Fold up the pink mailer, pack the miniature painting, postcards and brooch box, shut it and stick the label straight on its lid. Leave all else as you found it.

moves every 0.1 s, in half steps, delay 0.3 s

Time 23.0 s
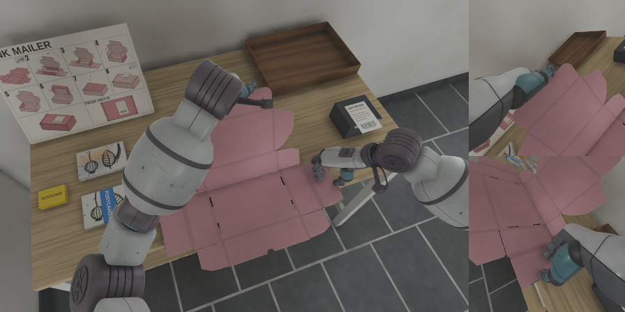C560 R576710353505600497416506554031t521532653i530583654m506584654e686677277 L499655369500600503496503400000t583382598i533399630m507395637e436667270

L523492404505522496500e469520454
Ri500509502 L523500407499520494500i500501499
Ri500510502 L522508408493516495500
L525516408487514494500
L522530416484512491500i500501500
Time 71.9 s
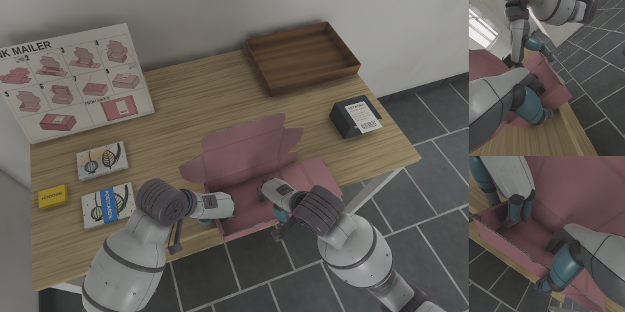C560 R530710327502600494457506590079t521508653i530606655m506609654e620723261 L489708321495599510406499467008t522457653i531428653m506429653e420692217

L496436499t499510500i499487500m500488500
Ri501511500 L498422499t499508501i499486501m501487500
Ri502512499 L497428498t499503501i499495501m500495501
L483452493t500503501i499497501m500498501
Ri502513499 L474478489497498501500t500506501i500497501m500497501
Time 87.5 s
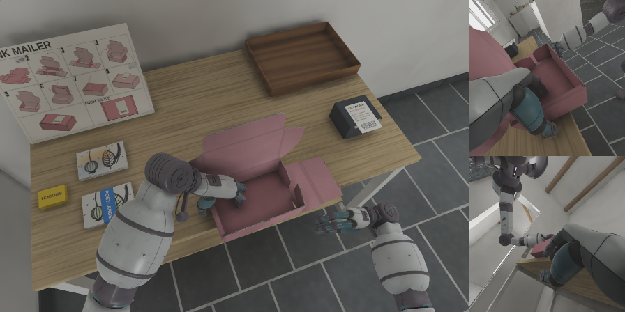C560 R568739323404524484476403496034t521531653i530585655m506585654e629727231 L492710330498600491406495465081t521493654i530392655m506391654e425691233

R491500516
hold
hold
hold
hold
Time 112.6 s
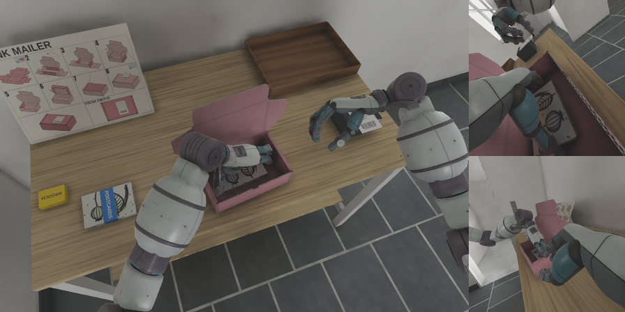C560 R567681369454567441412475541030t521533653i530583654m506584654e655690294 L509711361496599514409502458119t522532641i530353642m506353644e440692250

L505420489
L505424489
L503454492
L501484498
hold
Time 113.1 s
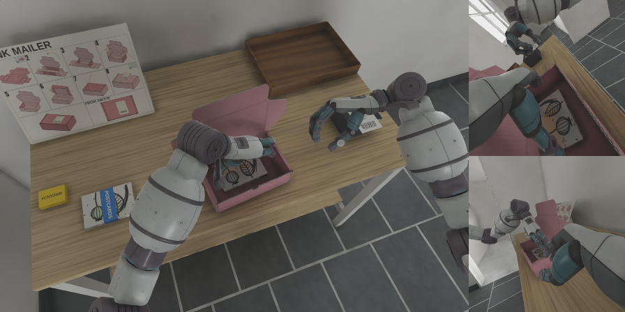C560 R567681369454567441412475541030t521533653i530583654m506584654e655690294 L510694359496599514410503457119t522531641i530353642m506353644e438686254

hold
R496490495489508502500 L460500477499504502500t500502499i500498498m500498498
R492478490476518503500 L423498454t500504498i500497497m500496497
R490474486471522504500 L402494444498504499500
R492476487469522506500 L404494446m500498498
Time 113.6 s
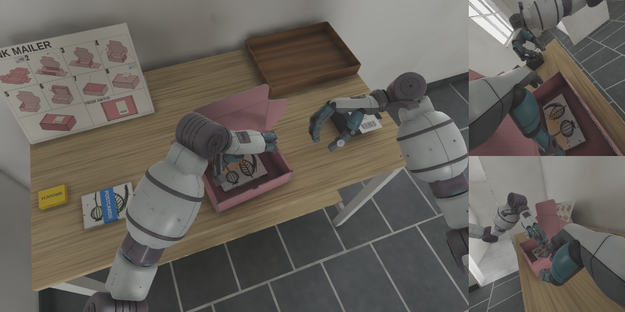C560 R567680369453566441412475541030t521533653i530583654m506584654e655691294 L510690358496599514409502458119t522531641i530353642m506352644e436685253

R495480489471522507500 L406496449
R495480489471522507500 L408496451497502501500
R495478489469522506500 L407494448
R494478488469520506500 L407494448498502499500
R492478487469520506500 L407496448498502499500
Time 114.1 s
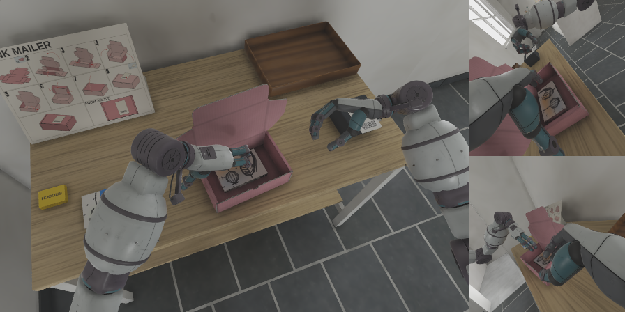C560 R565673365439547437424486563030t521533653i530583654m506584654e659694286 L485689343497599514408503460119t522535640i530350639m506349640e420683235

R492480487469522506500 L408496451497502501500
R494480488471522507500 L407498455497502501500
R494478488471520507500 L406498459497502501500
R494478488471520504500 L406506471497502501500
R493480485471522504500 L406514488497504501500
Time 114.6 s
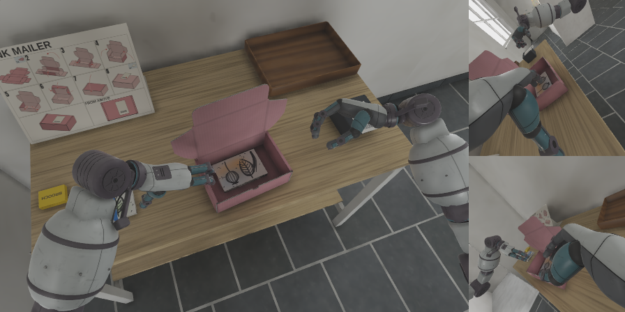C560 R562666362424526440439503579030t521533653i530583654m506584654e664697278 L460687329498599513407503462119t522535640i530350639m506349640e407678216

R493478485471522507500 L406524505496504499500
R492478487471522507500 L406528520494502501500
R492478487469520506500 L403532528494502501500
R493480485469520506500 L403534530494504501500
R493478485471522507500 L405534532
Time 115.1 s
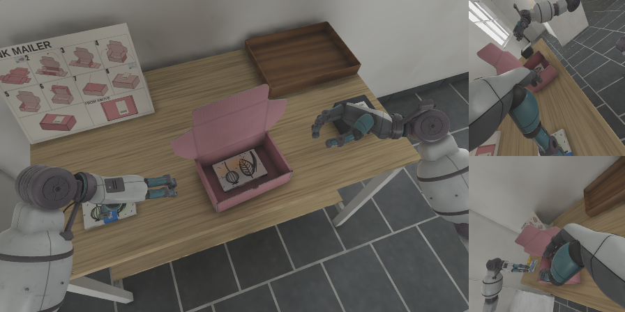C560 R560659359412506452455523586030t521533653i530583654m506584654e671697269 L434691325499599511406503465119t522535640i530350639m506349640e403674210

R493478485472520505500 L412532529496502502500
R497486491483512503500 L446520518
R499494497494504501500 L481506506
R500500500 L499500502501500503500
L502498501
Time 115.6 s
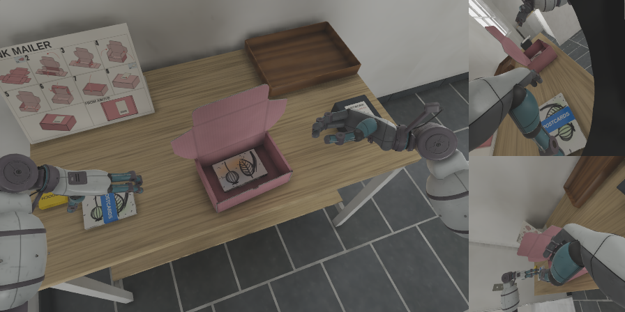C560 R558653356405492469469545584030t521533653i530583654m506584654e677695263 L409699332501600507405503468119t522535640i530350639m506349640e403670219

L502504501
L504532498503500499500
L505558496502498497500
L503564495502500497500
L499550497
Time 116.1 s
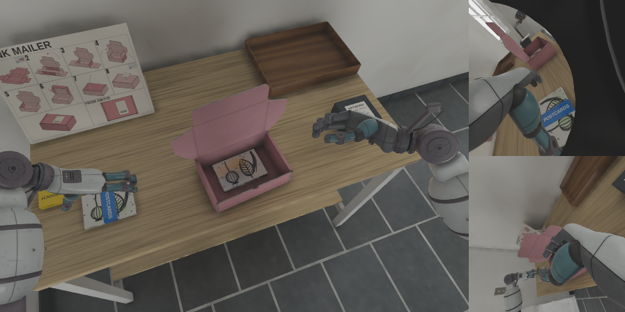C560 R558653356405491470469545584030t521533653i530583654m506584654e677695263 L409700332500600507405502468119t522535640i530350639m506349640e403671218

L501538498501500498500
L502528501
L500516500
hold
Lt499500500
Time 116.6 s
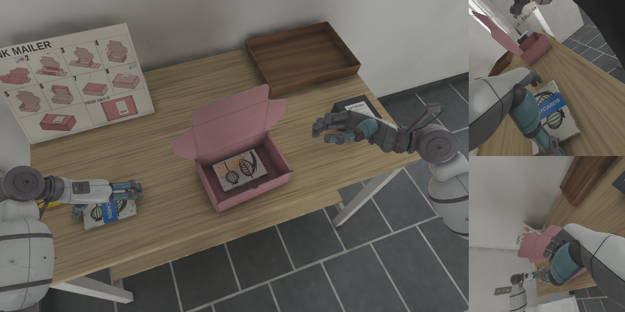C560 R558653356405491470469545584030t521533653i530583654m506584654e677695263 L409714332502600509406505467119t522535640i530350639m506349640e406676216

hold
L500502500500500500500t500502498i500498498m500498498
L500498500499500502500t500501498
L500494500498500503500
L500492500
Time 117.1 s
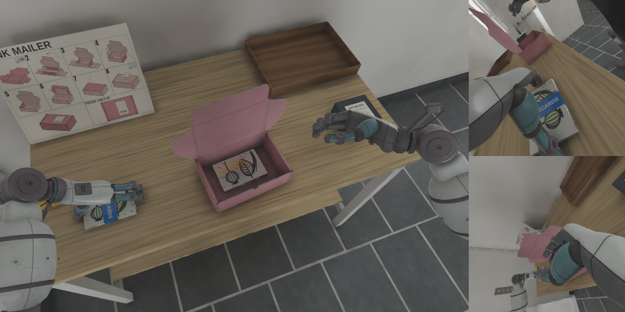C560 R558653356405491470469545584030t521533653i530583654m506584654e677695263 L409715332501600509406504467119t521537638i530350639m506349640e406676216

hold
hold
Lt500499502i500500501m500501502
Lt500494504i500504504m500505504
Lt500491506i500507507m500508507
Lt500489507i500511508m500511508
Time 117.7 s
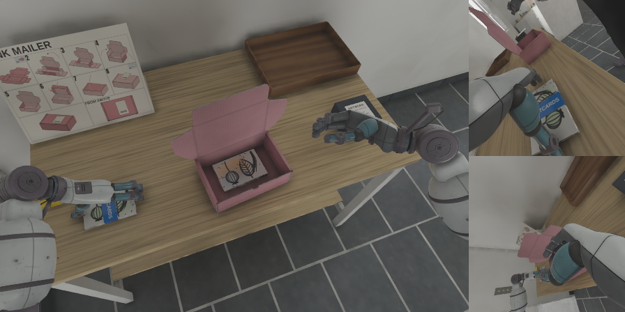C560 R558653356405491470469545584030t521533653i530583654m506584654e677695263 L409714332499600508406502467119t521537637i530348637m506347638e405676216

Li500511508m500511508
Lt501499502i500512508m500512508
Lt501510493i500509506
Lt500506495i500501499m500500498
Lt500501498i500501498m500500497
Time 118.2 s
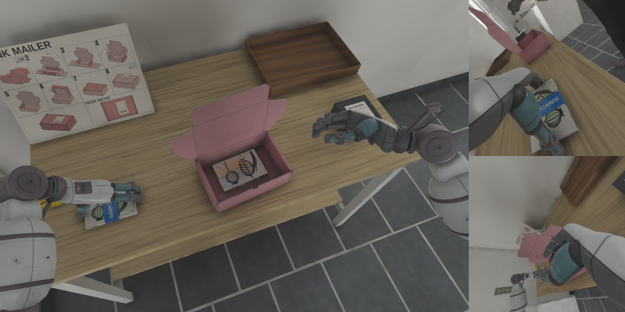C560 R558653356405491470469545584030t521533653i530583654m506584654e677695263 L409714332500600508406502467119t521527645i530359648m506359649e405675216

Lt500494503i500500498
Lt500492504i500504501m500503501
Lt500496502i500503502m500503502
Lt500495502i500505503m500505503
Li500508504m500505503
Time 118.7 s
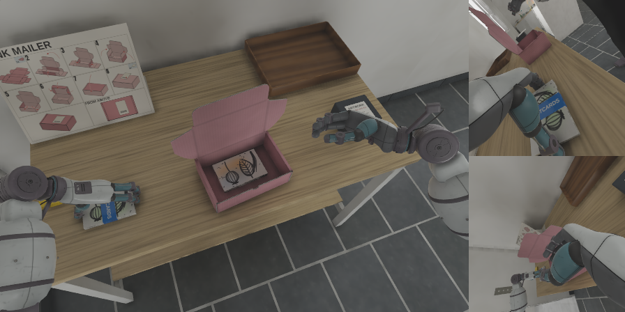C560 R558653356405491470469545584030t521533653i530583654m506584654e677695263 L409714332500600508406502467119t522529643i530363648m506360648e405676216

Lt499496502i500509504m500506503
Lt499497501i500510504
hold
Li500509503
L500496500
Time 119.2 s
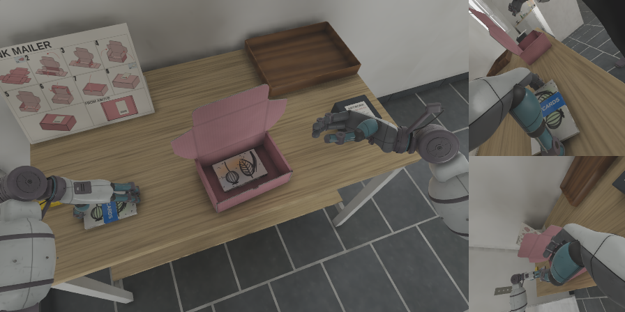C560 R558653356405491470469545584030t521533653i530583654m506584654e677695263 L409714332500600508406503467119t522526645i530362649m506362650e405676216

L500484500
L500466500
L500454500
L500466500
Lt497497500
hold
